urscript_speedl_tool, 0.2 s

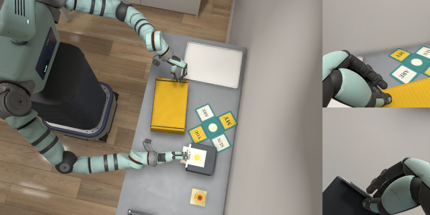R 93 1204 129, 89 46 6, 46 -88 -9, 7, tips 13 31 105, 18 50 105, 3 50 105. L 75 1129 445, 4 82 -57, -100 0 -7, 5, tips 13 -26 105, 18 -45 106, 4 -43 106. Base. Camera 1280, 0 96 27, 100 0 0

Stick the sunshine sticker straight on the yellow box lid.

speedl(in_tool([0.000, 0.000, 0.000, 0.00, 0.00, 0.00]), a=5) # right
rq_move(255) # right
set_thumb([0.003, 0.005, -0.003]) # right
set_index([-0.002, -0.013, 0.000]) # right
set_middle([0.002, -0.008, -0.002]) # right
speedl(in_tool([0.000, 0.000, 0.000, 0.00, 0.00, 0.00]), a=5) # left
rq_move(255) # left
set_thumb([0.000, -0.018, 0.000]) # left
set_index([0.000, 0.006, 0.000]) # left
set_middle([0.000, 0.000, 0.000]) # left
set_base([0.000, 0.000, 0.00])
